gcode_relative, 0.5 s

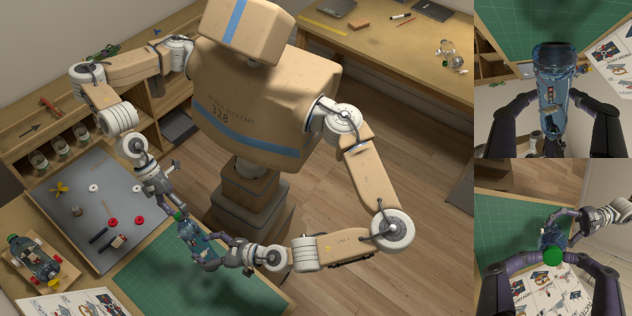R 417 28 225, 10 62 -78, 4 78 63, 24, tips 0 -21 129, 0 20 130. L 426 97 138, 23 -89 -40, 97 16 19, 45, tips 0 32 145, 0 -29 146. Base. Camera 710 410 1087, -50 -34 -79, -56 83 0

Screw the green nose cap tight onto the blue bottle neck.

T1 G91 G1 X0.7 Y0.1 Z0.0 A0.6 B6.9 C-8.3 S9.2
T1 M100 (index) 0.0 -0.5 -1.0
T2 G91 G1 X0.0 Y0.0 Z0.0 A0.0 B0.0 C0.0 S30.0
